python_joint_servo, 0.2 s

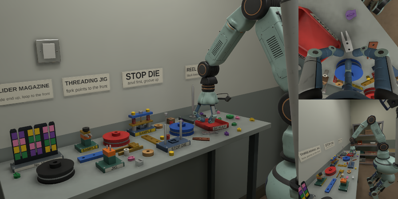R joints 12 12 119 3 41 -104, 382 -83 57, 0 0 -100, 0 100 0, 24, tips 0 -20 132, 17 10 132, -17 10 133. Torso joints 259. Base. Camera -243 922 414, 70 -69 -20, -71 -70 -4
arm.servo_j([0.212, 0.206, 2.073, 0.053, 0.718, -1.816])
arm.gripper.move(0.024)
arm.move_thumb(0.000, -0.020, 0.132)
arm.move_index(0.017, 0.010, 0.132)
arm.move_middle(-0.017, 0.010, 0.133)
torso.move(0.259)
base.move(0.000, 0.000, 0.000)

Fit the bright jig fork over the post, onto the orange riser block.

arm.servo_j([0.210, 0.228, 2.084, 0.052, 0.682, -1.812])
arm.gripper.move(0.023)
arm.move_middle(-0.017, 0.010, 0.132)
